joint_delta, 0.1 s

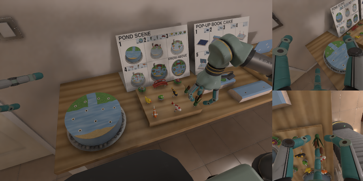R joints 60 77 -56 117 -135 120 37, 380 -420 102, 0 0 -100, -77 64 0, 44, tips 0 -30 147, 26 15 147, -26 15 147. L joints 59 65 -32 143 -139 84 -54, 468 204 308, 76 -46 -47, -36 -89 28, 142, tips 0 82 147, 71 -41 147, -71 -41 147. Torso joints 382. Base. Head -19 46. Camera 100 -26 558, 65 -22 -72, -32 -95 0

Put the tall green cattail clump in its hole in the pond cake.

R454499498497501441529501t500500500i500500500m500500500 B500500500
